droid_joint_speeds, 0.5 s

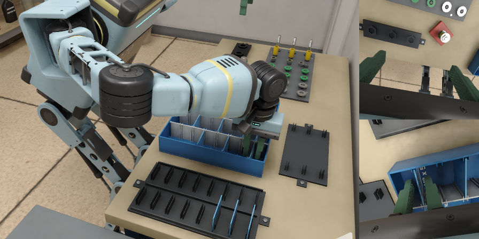R joints 127 42 -102 92 -85 82 -40, 557 -242 48, -1 0 -100, -100 1 1, 20. L joints 149 56 -92 116 -65 103 -118, 420 260 245, -1 0 -100, 0 -100 0, 110. Torso joints 362. Base. Camera 605 -908 631, -27 75 -60, 94 34 0

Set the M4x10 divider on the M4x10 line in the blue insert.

[0.09, 0.03, 0.06, 0.00, 0.07, 0.12, -0.03, 0.82, 0.00, 0.00, 0.00, 0.00, 0.00, 0.00, 0.00, 0.00, 0.000, 0.000, 0.000, 0.000]
